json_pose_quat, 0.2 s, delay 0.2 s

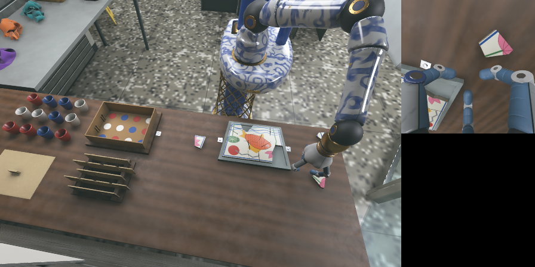R 529 249 44, 0 -2 -100, 100 -8 0, 47, tips 0 -32 134, 27 15 133, -27 15 133. Base. Camera 873 -97 753, -52 -8 -85, -15 99 0
{"arm": {"position": [0.529, 0.249, 0.044], "rotation": [0.008, 0.734, 0.679, -0.006], "gripper": 0.047, "thumb": [0.000, -0.032, 0.134], "index": [0.027, 0.015, 0.133], "middle": [-0.027, 0.015, 0.133]}, "base": [0.000, 0.000, 0.000]}

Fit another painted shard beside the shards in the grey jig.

{"arm": {"position": [0.543, 0.315, 0.030], "rotation": [0.006, 0.645, 0.764, -0.002], "gripper": 0.050, "thumb": [0.000, -0.033, 0.134], "index": [0.029, 0.016, 0.133], "middle": [-0.029, 0.016, 0.133]}}
